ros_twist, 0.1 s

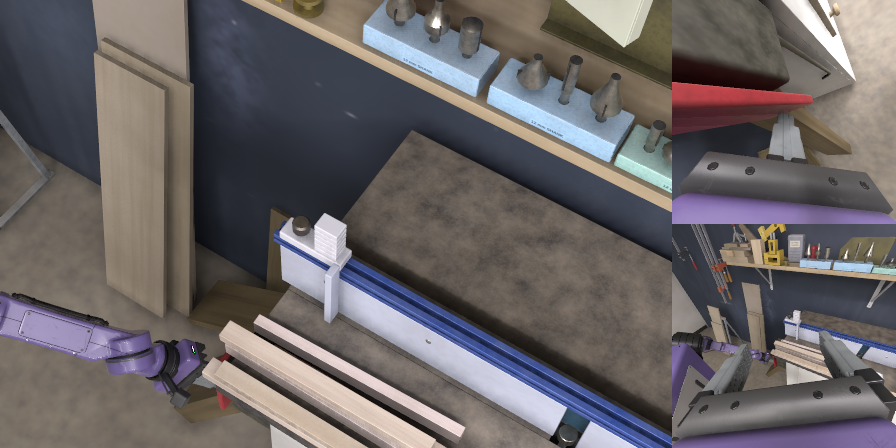R 388 -98 1444, 29 90 -33, 96 -26 14, 94. L 429 378 710, 68 -4 -74, -73 -16 -66, 0. Camera 436 -423 2422, 13 53 -84, 98 -21 2

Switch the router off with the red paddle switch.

right_twist: {linear: {x: 0.000, y: 0.000, z: 0.000}, angular: {x: 0.00, y: 0.00, z: 0.00}}
right_gripper: {position: 0.094}
left_twist: {linear: {x: 0.000, y: 0.000, z: 0.000}, angular: {x: 0.00, y: 0.00, z: 0.00}}
left_gripper: {position: 0.000}
